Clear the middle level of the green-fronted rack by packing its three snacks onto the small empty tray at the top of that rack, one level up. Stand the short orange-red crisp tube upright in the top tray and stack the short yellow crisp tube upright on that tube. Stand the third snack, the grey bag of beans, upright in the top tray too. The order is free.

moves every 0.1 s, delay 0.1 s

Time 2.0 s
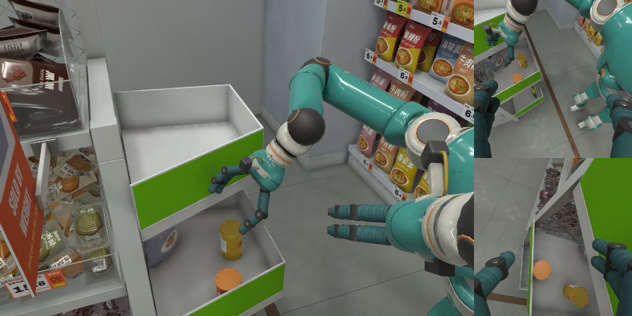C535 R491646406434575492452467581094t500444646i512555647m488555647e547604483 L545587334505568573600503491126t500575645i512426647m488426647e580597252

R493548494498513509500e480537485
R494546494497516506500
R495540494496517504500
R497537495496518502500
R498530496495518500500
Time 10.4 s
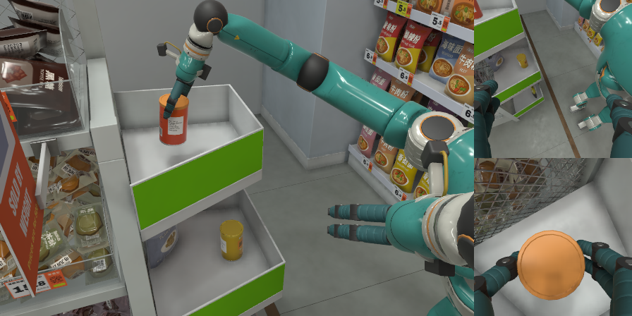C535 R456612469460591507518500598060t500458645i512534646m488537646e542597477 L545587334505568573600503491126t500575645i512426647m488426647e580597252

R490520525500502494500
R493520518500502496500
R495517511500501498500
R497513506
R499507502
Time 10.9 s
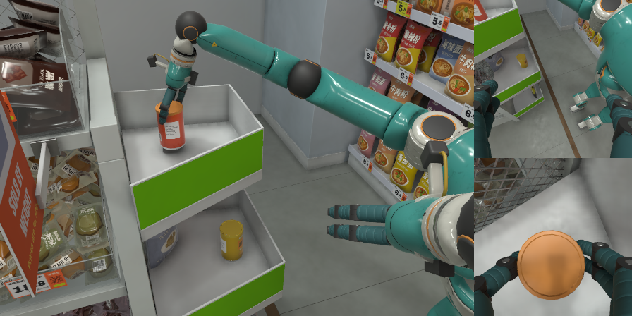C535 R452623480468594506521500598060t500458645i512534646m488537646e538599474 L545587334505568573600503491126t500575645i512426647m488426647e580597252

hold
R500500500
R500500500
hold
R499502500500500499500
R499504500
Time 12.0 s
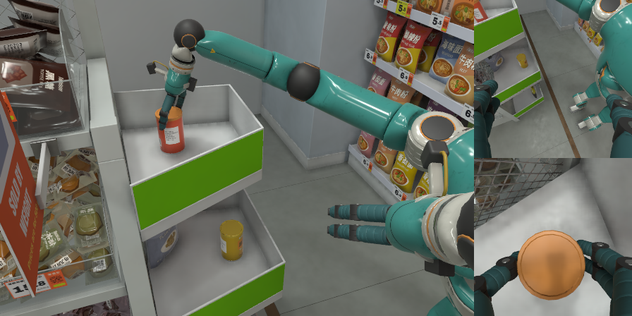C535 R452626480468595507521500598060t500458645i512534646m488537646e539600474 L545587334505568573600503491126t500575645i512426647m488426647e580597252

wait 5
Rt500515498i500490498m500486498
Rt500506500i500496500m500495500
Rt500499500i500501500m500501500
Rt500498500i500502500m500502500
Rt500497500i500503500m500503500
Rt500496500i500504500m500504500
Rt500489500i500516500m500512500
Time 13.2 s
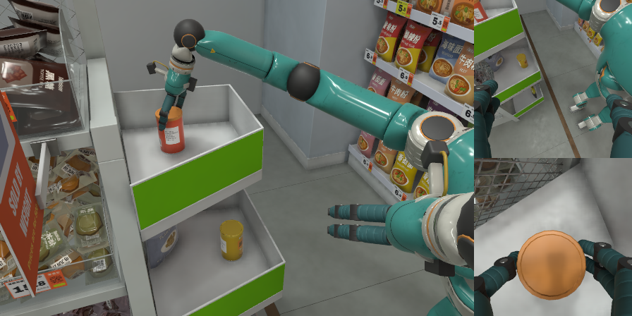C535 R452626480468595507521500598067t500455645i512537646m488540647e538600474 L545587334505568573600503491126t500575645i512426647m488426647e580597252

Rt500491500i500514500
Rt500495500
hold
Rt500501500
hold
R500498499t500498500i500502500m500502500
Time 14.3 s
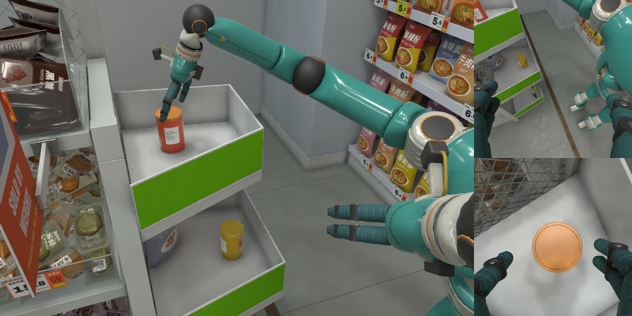C535 R457612475461592508522501598099t500442645i512558647m488558647e544596478 L545587334505568573600503491126t500575645i512426647m488426647e580597252

R510467464498499510500
R503473456496497508500
R498477451495495505500
R495483449494492502500
R495486449493490501500
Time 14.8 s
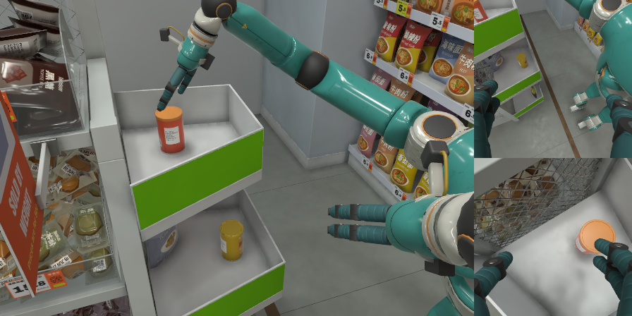C535 R459597451449586498514510598099t500441645i512558647m488558647e541594475 L545587334505568573600503491126t500575645i512426647m488426647e580597252

R497489448492489501500
R501492447492488501500
R505497447491487502500
R509501448490486502500
R514507453489485503500
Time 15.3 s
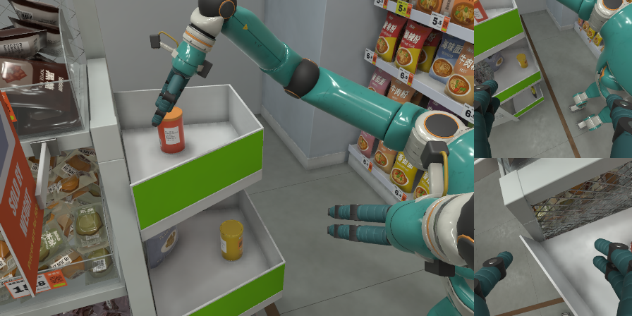C535 R460594422450583473491526596099t500441645i512558647m488558647e534597468 L545587334505568573600503491126t500575645i512426647m488426647e580597252

R518512456488485503500
R522517463489485503500
R524522468489484504500
R527528475489484504500
R530533481490485504500
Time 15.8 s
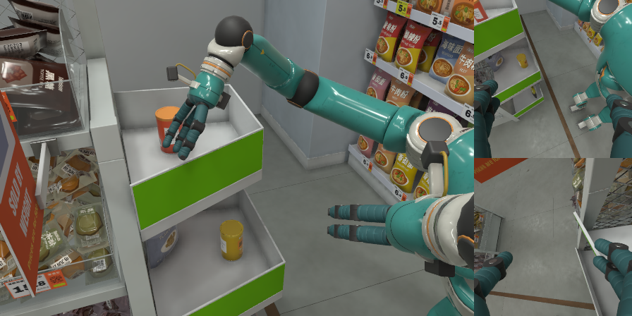C535 R472604401457571444463542583099t500441645i512558647m488558647e540607476 L545587334505568573600503491126t500575645i512426647m488426647e580597252

R530535489492487504500
R530536495494488504500e529519527
R529535501496491504500e526526522
R528535505497493504500e526531519
R528537510498495504500e530536518
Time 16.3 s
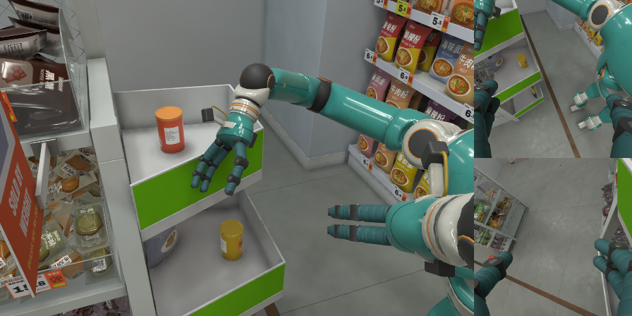C535 R488623398464561430444546569099t500441645i512558647m488558647e555620490 L545587334505568573600503491126t500575645i512426647m488426647e580597252

R531539515499497504500e535540517
R532541519500499505500e541545515
R530541522501500505500
R528540525501501505500
R527541527501502505500
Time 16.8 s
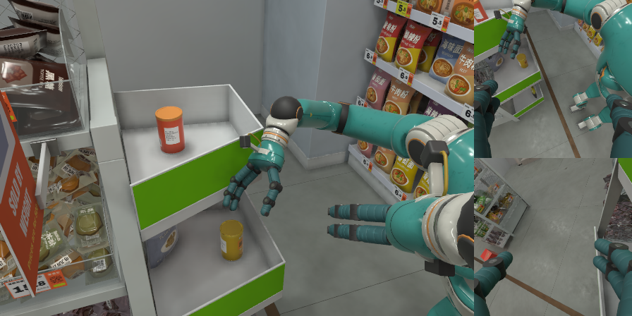C535 R503642407460557428439541567099t500441645i512558647m488558647e572639496 L545587334505568573600503491126t500575645i512426647m488426647e580597252

R525541529502504506500
R522541530502504506500
R519541531502505506500
R515541533503506506500
R512540535504507506500
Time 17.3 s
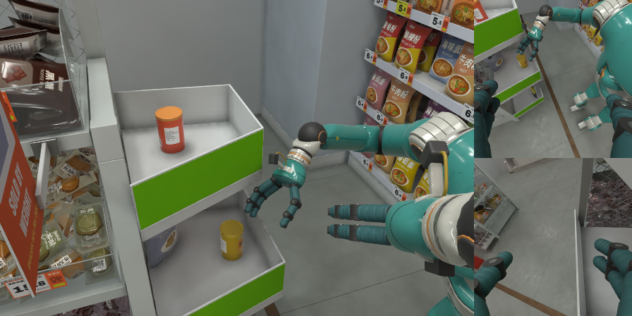C535 R516667426446553434440531574099t500441645i512558647m488558647e612659494 L545587334505568573600503491126t500575645i512426647m488426647e580597252

R509541536505508505500
R503539537506508505500
R497538538508508504500
R490537538509509502500
R484534537510509501500e499510492
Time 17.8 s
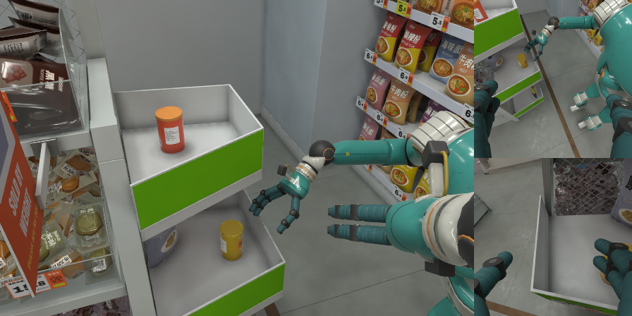C535 R515688446433555450451517585099t500441645i512558647m488558647e629663487 L545587334505568573600503491126t500575645i512426647m488426647e580597252

R480530534509509500500
R478527531509508499500
R479522527508507498500
R481517522507506498500
R484513518506504498500
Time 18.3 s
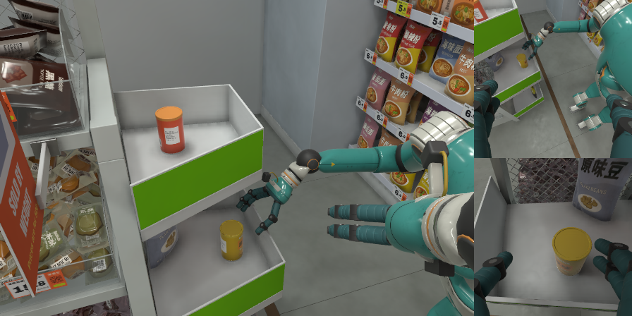C535 R505701462428562467462505592099t500441645i512558647m488558647e623667486 L545587334505568573600503491126t500575645i512426647m488426647e580597252

R487510514504503498500
R492507508502502499500
R497503503501501500500
hold
hold
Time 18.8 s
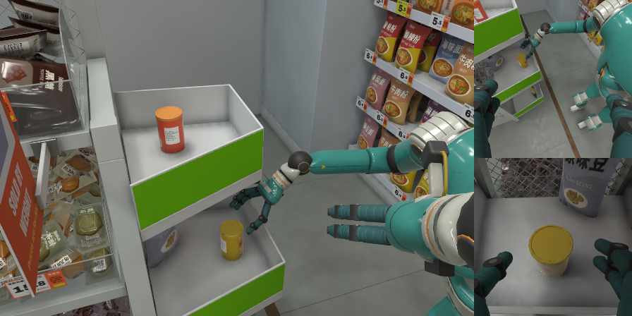C535 R500705467428564474466500594099t500441645i512558647m488558647e617668486 L545587334505568573600503491126t500575645i512426647m488426647e580597252

R493508495502501495500
R486516491503501491500
R483520491504501490500
R485522493503500491500t500508500i500496500m500496500
R488519494502500494500t500515500i500488500m500489500
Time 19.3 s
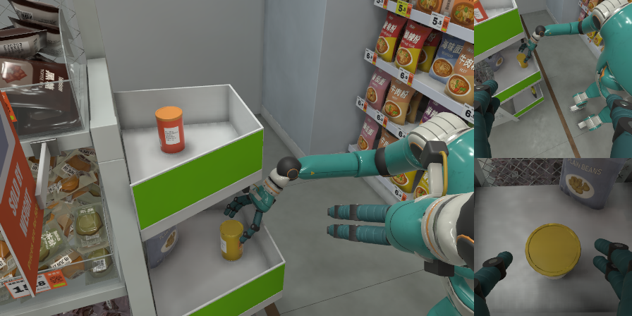C535 R494713464437575478467500594098t500442645i512557647m488558647e605670485 L545587334505568573600503491126t500575645i512426647m488426647e580597252

R491515496502500497500m500489500
R495508498t500508500i500488500m500488500
R499502499500500499500i500495500m500495500
Rt500501500i500495500m500495500
R500500500t500496500i500495500m500495500
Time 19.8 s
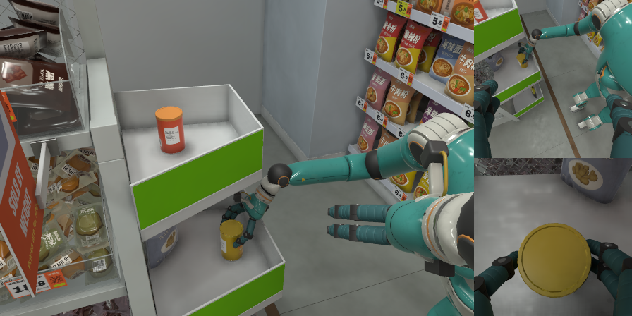C535 R492717463440577479467500594072t500455646i512544647m488545647e601671484 L545587334505568573600503491126t500575645i512426647m488426647e580597252

Rt500499500i500495500
Rt500504500i500495500m500495500
Rt500504500i500495500m500495500
Rt500501500i500495500m500499500
Rt500503500i500498500m500498500
Rt500511499i500493499m500493499
Rt500518498i500489498m500487498
Rt500520497i500487498m500486498
Rt500520497i500485498m500485498
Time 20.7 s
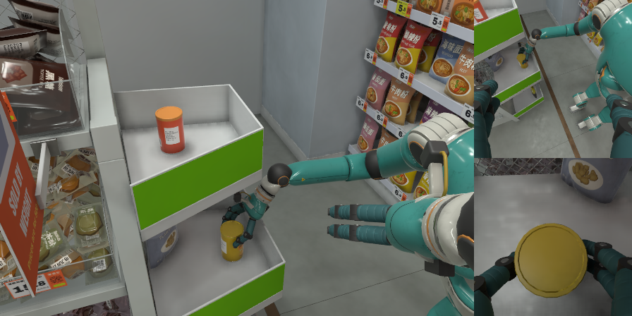C535 R492717463440577479467500594063t500458645i512537647m488539646e601671484 L545587334505568573600503491126t500575645i512426647m488426647e580597252

Rm500484498
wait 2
R502492494500500501500
R504485486501499503500e506503498
R506482476502497505500e508506495
R508480467502496506500e508507493
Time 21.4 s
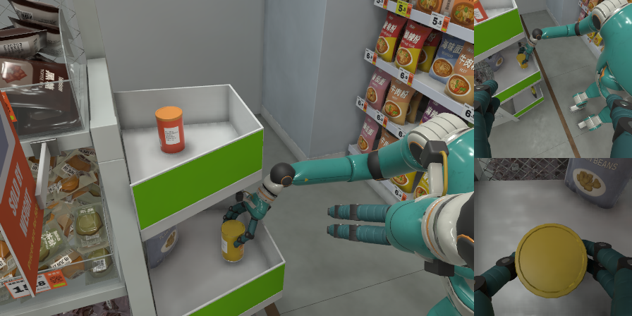C535 R493712457437575479465497594063t500458645i512537647m488539646e604672483 L545587334505568573600503491126t500575645i512426647m488426647e580597252

R508476460502496506500e506508492
R508473457502495506500e502508491
R505469457502495506500
R503465459501495505500
R500462462501495503500
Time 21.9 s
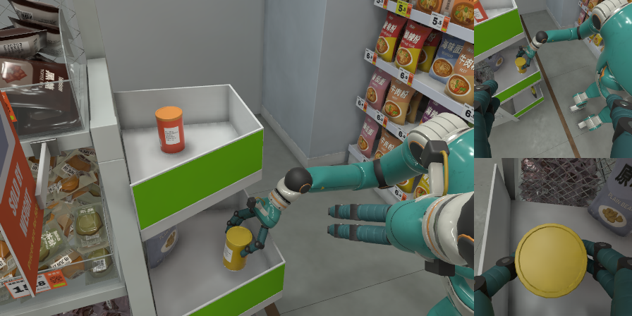C535 R497697434431569476458489590063t500458645i512537647m488539646e602676479 L545587334505568573600503491126t500575645i512426647m488426647e580597252

R498461464501495502500
R496459466500495501500
R496459468499495500500
R495457471498495499500e454492493
R493455472498496498500e450489490
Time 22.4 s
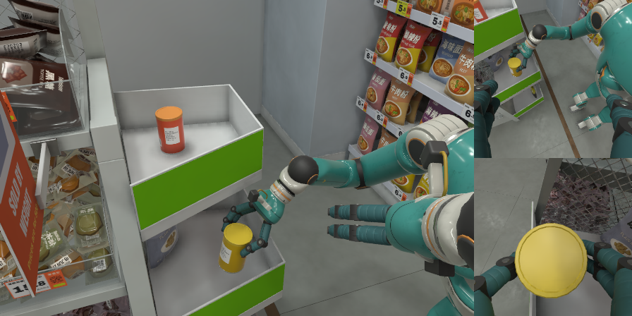C535 R495674416433568470450489586063t500458645i512537647m488539646e582674477 L545587334505568573600503491126t500575645i512426647m488426647e580597252

R492452475498496499500e448483490
R491450479498496499500e451478491
R491450484497497499500e454476490
R490448487497497500500e457473489
R490449491497498500500e462472489
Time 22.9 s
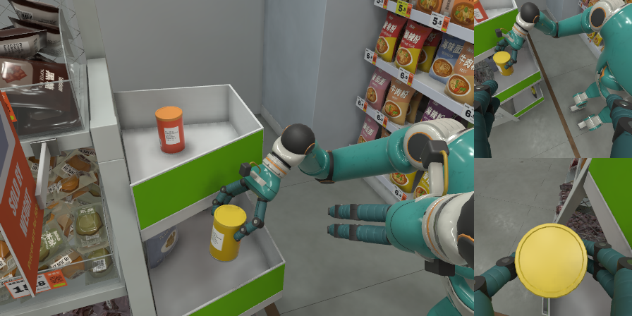C535 R490647406436567463445493583063t500458645i512537647m488539646e555662472 L545587334505568573600503491126t500575645i512426647m488426647e580597252

R489447493496499501500e466468492
R490448495495499502500e474460503
R490447497495499503500
R489447500496500504500
R489448501496501504500
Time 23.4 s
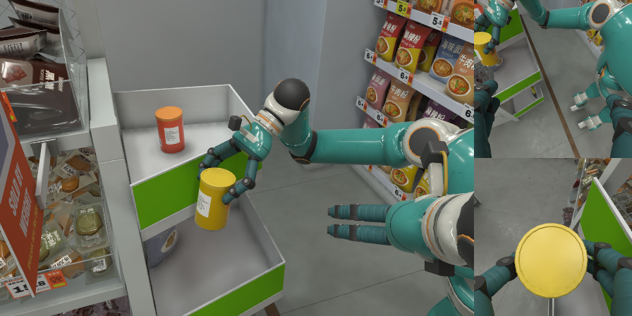C535 R485618403434562457444497583063t500458645i512537647m488539646e540642470 L545587334505568573600503491126t500575645i512426647m488426647e580597252

R488449504495503504500e489462504
R486451509495504504500e494463507
R485458516496506504500e496472504
R483467521497507504500e497480501
R480477530498510502500e502485506
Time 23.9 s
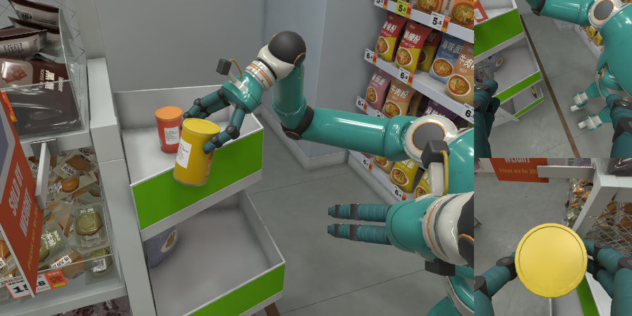C535 R477594410426554459451500587063t500458645i512537647m488539646e536625472 L545587334505568573600503491126t500575645i512426647m488426647e580597252

R478485538499512501500e505488508
R477494544501514500500e507492510
R477501547501514498500e507495509
R479505548501514497500
R481505549501514497500
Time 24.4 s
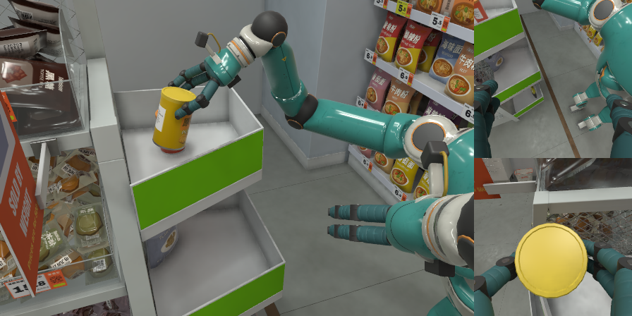C535 R464591434420556478474501597063t500458645i512537647m488539646e540621477 L545587334505568573600503491126t500575645i512426647m488426647e580597252

R482505549501514496500e507491509
R483503550501514494500e505490506
R485502551502513492500e502484503
R487499550502512491500
R489499546501511490500
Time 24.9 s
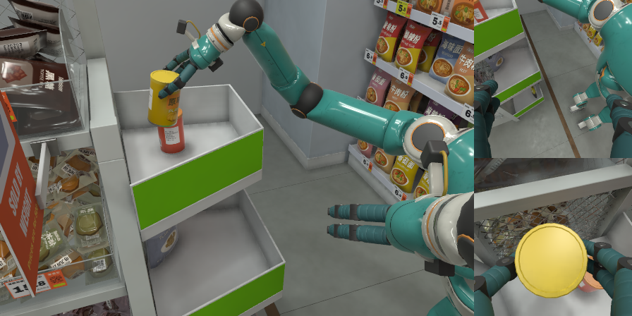C535 R456593462425566498498500600063t500458645i512537647m488539646e543613480 L545587334505568573600503491126t500575645i512426647m488426647e580597252

R492499540500509490500
R494502533500507491500
R495506527500506493500
R497510517500504496500
R499511509500502498500
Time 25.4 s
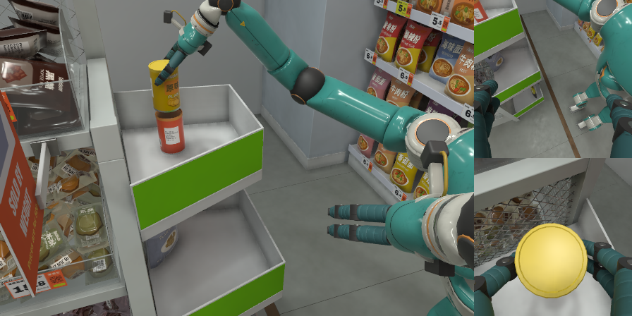C535 R453595479436576506510500599063t500458645i512537647m488539646e542605478 L545587334505568573600503491126t500575645i512426647m488426647e580597252

R500507504
R500502501
hold
hold
hold
R499502500
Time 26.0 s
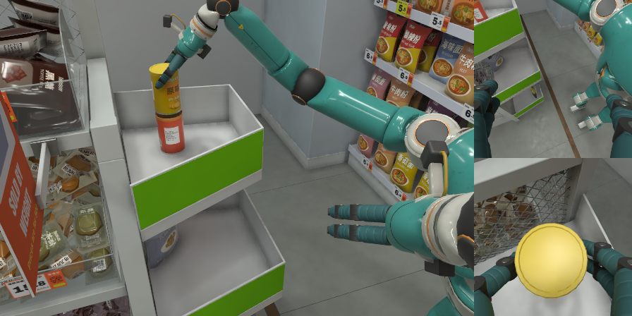C535 R453597480436577507511500599063t500458645i512537647m488539646e542606479 L545587334505568573600503491126t500575645i512426647m488426647e580597252

R499505500501500499500e498504498
R499506500
R500505500
R500504500
R500503500
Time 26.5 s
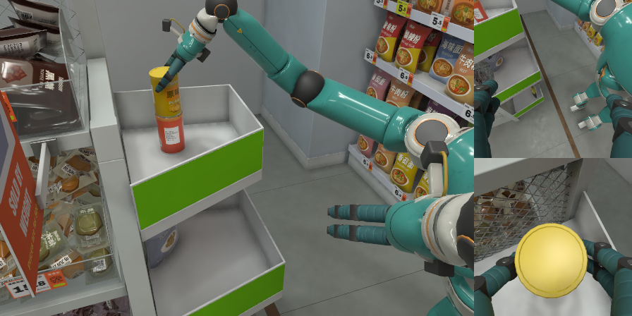C535 R452600480437577508511499599063t500458645i512537647m488539646e542608479 L545587334505568573600503491126t500575645i512426647m488426647e580597252

R500504499
R500500500
hold
hold
hold
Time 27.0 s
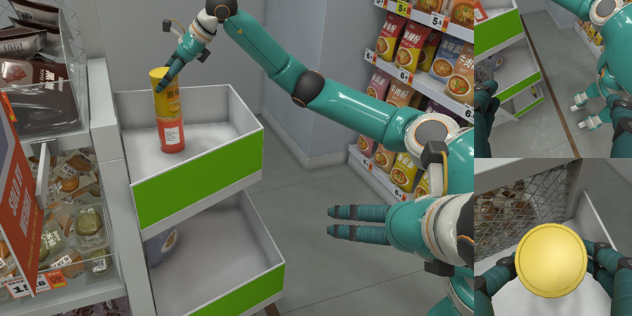C535 R452600480437577507511499599063t500458645i512537647m488539646e542607479 L545587334505568573600503491126t500575645i512426647m488426647e580597252

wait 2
Rt500517498i500487498m500487499
Rt500508499i500494499m500494499
Rt500499500i500501500m500501500
Rt500498500i500502500m500502500
Rt500497500i500503500m500503500
Rt500497500i500503500m500503500
Rt500491500i500512500m500510500
hold
Rt500495500
hold
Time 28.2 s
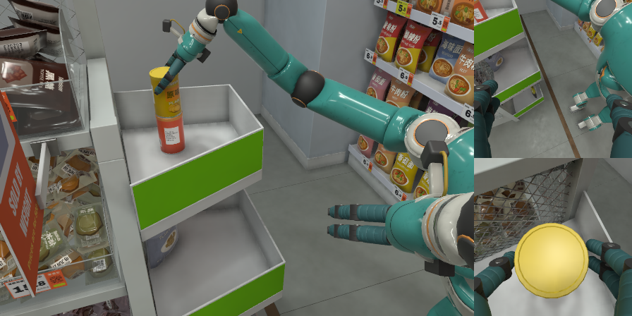C535 R452600480437577508511499599086t500447645i512550647m488550647e542607479 L545587334505568573600503491126t500575645i512426647m488426647e580597252

hold
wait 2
R507497499500501502500t500493500i500507500m500507500
R518493498500501505500
R525493499500500507500
R526496499501500509500t500498500e520520518
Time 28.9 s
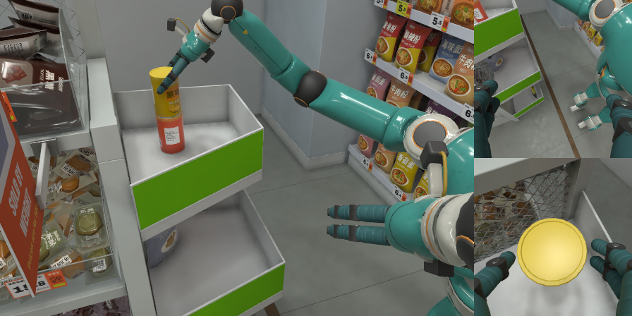C535 R457598479433574508512500599097t500442645i512557647m488556647e548610485 L545587334505568573600503491126t500575645i512426647m488426647e580597252

R523502499502501512500
R522507501502501515500
R520511505502502515500
R516514507503503515500
R513515507504502515500
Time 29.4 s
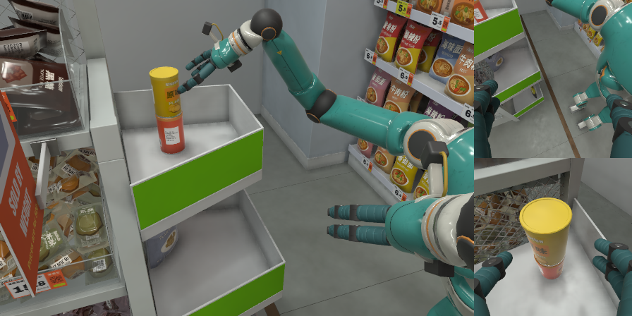C535 R469600480417554513514499599099t500441645i512558647m488557647e558633490 L545587334505568573600503491126t500575645i512426647m488426647e580597252

R514516508504501514500
R517516510504500515500e524550493
R522516511505498516500e530552490
R529515512506496515500e538550489
R535511514505493515500t500504500i500499500m500499500e543544488
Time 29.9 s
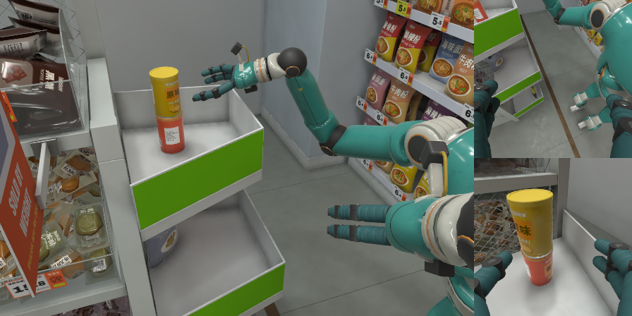C535 R479608485405527515514495599099t500441645i512558647m488557647e574660486 L545587334505568573600503491126t500575645i512426647m488426647e580597252

R540507517504491513500t500507500i500495500m500495500e545535490
R543503519503489510500e544523495
R542501518502489506500t500503500i500495500m500495500e540511500
R538501517501489502500t500501500i500495500m500495500e532503504
R531506515500489498500e526498505
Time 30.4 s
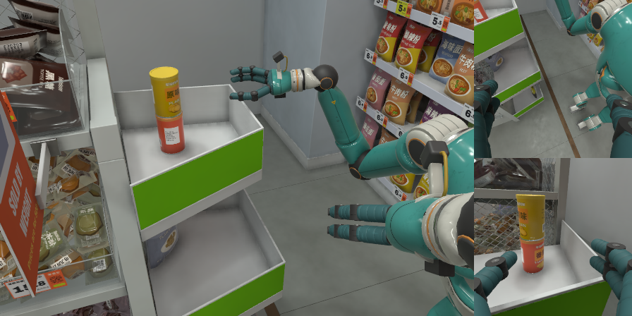C535 R501610494400508498498490599088t500447645i512553647m488553647e596671484 L545587334505568573600503491126t500575645i512426647m488426647e580597252

R524512513500490495500t500501500i500497500e521497505
R518522512500489493500t500503500e518497503
R513533511499488491500i500497500m500497500e515498502
R508540511499487489500t500499500i500499500m500499500e511498502
R504545511499486489500t500502500i500497500m500497500
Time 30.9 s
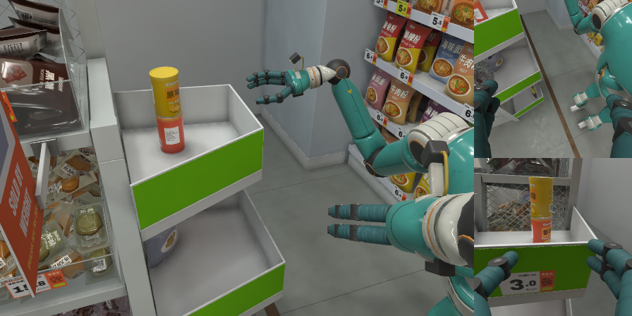C535 R512622500405519477475492597082t500449645i512549647m488549647e605670486 L545587334505568573600503491126t500575645i512426647m488426647e580597252

R502544509500487489500t500501500i500501500m500501500
R501541508500488490500
R501535507500489491500i500501500m500501500
R500530506500491492500
R500519503501495495500
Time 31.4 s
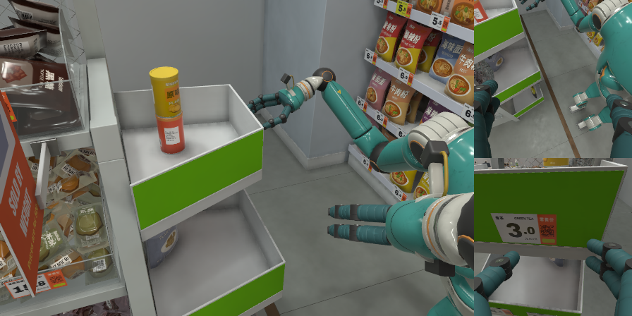C535 R513642504416533457454498589081t500450645i512549647m488549647e607667488 L545587334505568573600503491126t500575645i512426647m488426647e580597252

R500507501501498498500e497500500
hold
hold
R500500500
R500503500e504500502 L500503500e497506501
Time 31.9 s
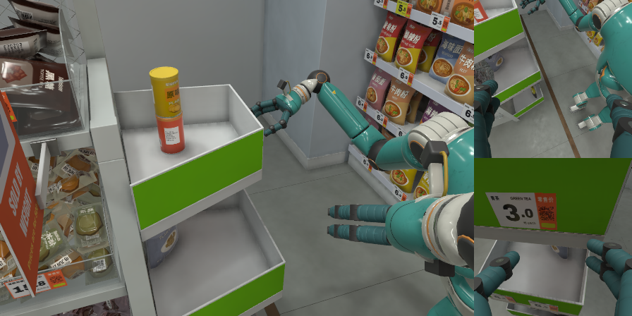C535 R513647505420537454450500587081t500450645i512549647m488549647e606666488 L545587334505568573600503491126t500575645i512426647m488426647e580597252

R500508500500500499500e510500505 L499509500e492516503
R500514500e513503507 L498515500500500499500e489525504
R500519501e512508506 L499519500e488530504
R500523501e511512504 L500523500e489533504
R500525500e510514502 L500525500e491533502
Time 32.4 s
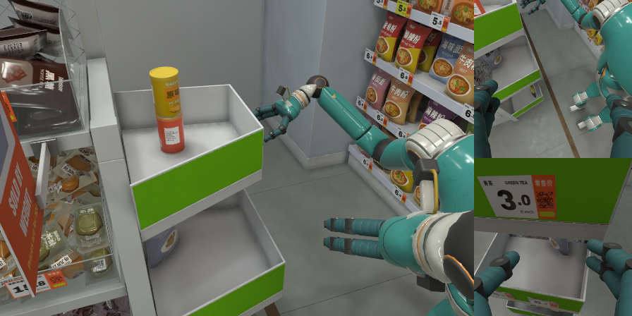C535 R513654505420538453450500586081t500450645i512549647m488549647e612669491 L544595334505568573600502491126t500575645i512426647m488426647e575611254

R501522500e507515501 L500522500e492529502
R501521500e505515501 L500521500e493527502
R500519500e504514501 L500518500e494524502
R500519500e504514501 L500518500e494522502
R500519500e503514501 L500518500e495523501
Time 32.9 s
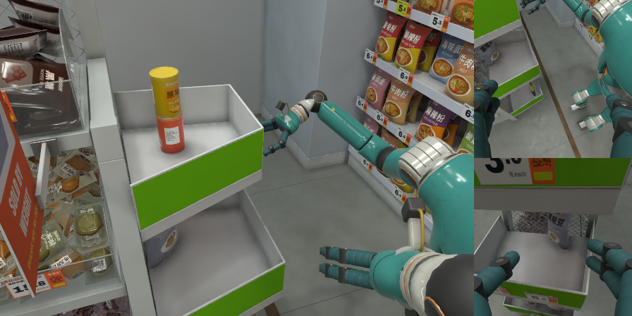C535 R513666505420538453450500587081t500450645i512549647m488549647e615677492 L544607334505568573600502491126t500575645i512426647m488426647e571625255

R500520500e503515501 L500520500e495524501
R500520500e503515501 L501520500e494525501
R500520500e503516500 L500520500e494525502
R500519500e502515500 L500519500e494524502
R500519500e502515500 L500519500e495523501
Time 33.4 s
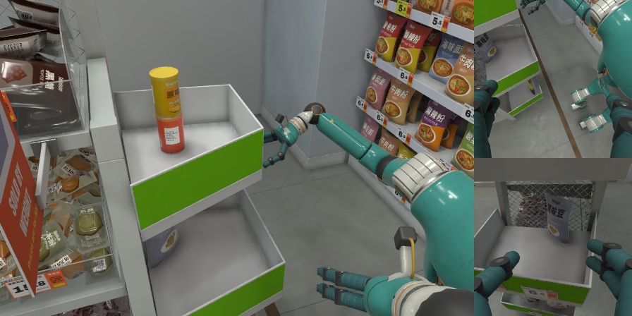C535 R513676505420538453450500586081t500450645i512549647m488549647e616684492 L544617334505568573600502491126t500575645i512426647m488426647e569636256

R500519500e502515500 L500519500e494522501
R500520500e502515500 L500520500e494524502
R500518500e502514500 L501519501e493523502
R500517500e502514500 L501517501e493522502
R500513500e502513501 L501513500e492518503
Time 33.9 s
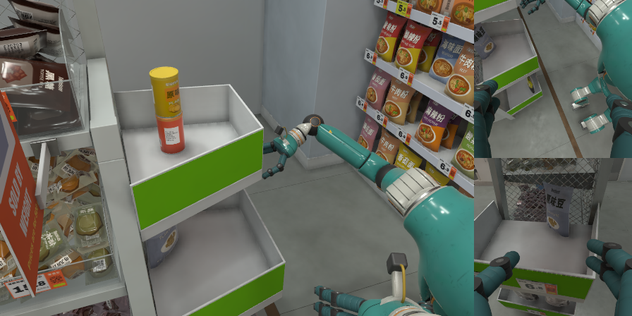C535 R513687505420538453450501587081t500450645i512549647m488549647e618694492 L544628334505568573600502491126t500575645i512426647m488426647e565651257

R500509500e502508501 L501508500e493513504
R500503500500500501500e502502501 L501502500e495506503
Re502499500 L501499500500500501500
hold
hold
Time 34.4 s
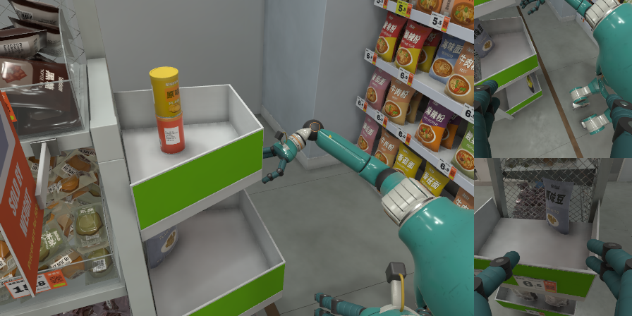C535 R513690505420537454450500587081t500450645i512549647m488549647e618695492 L545630334505568573600503491126t500575645i512426647m488426647e563654258

hold
hold
hold
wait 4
R487502499499498501500
R473504497499496502500
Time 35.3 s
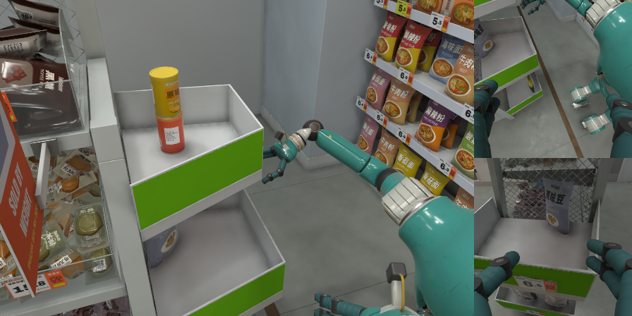C535 R513690505420537453450500586081t500450645i512549647m488549647e618695492 L545631334505568573600503491126t500575645i512426647m488426647e563654258

R461506496498495503500
R456506495498494503500
R453506494498494503500
R451507493498495503500
R451507493499497502500
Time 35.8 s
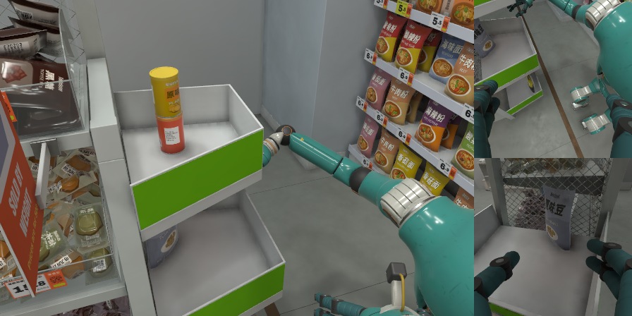C535 R490693502423530443441500580081t500450645i512549647m488549647e598696495 L545631334505568573600503491126t500575645i512426647m488426647e563654258

R452506493499498501500
R453505493
R454505492
R458504491501500500500
R464503491
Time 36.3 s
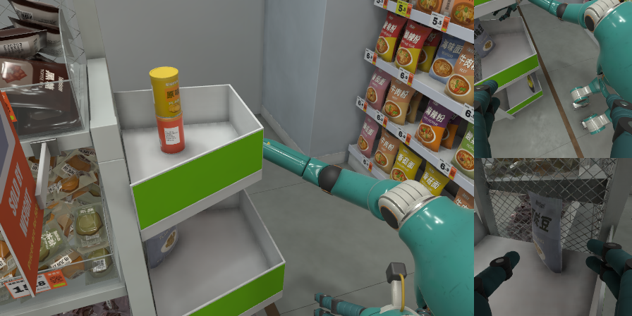C535 R464696498425528440438501578081t500450645i512549647m488549647e572692493 L545631334505568573600503491126t500575645i512426647m488426647e563654258

R470503492
R476503493
R487501496
R496500499
hold
